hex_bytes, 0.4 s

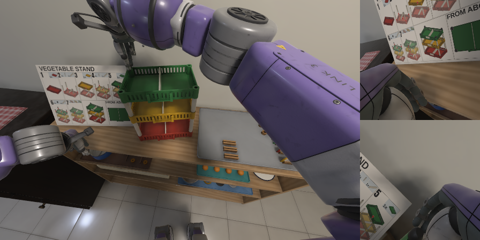R -203 225 476, -3 100 2, -26 -3 97, 24, tips 15 26 124, 24 66 125, 6 65 125, -11 43 56. L -368 432 218, 0 100 0, 70 0 -72, 26, tips 15 -26 124, 23 -68 125, 6 -67 126, -10 -40 66. Base. Head -4 50. Camera 529, 0 76 64, 100 0 0

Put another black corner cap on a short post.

72E7AD6B78008017E686E7FF7B880080085580080D85380180A7EF85C800800800800800800BA0800800800800800800800800800800800800800800800800800
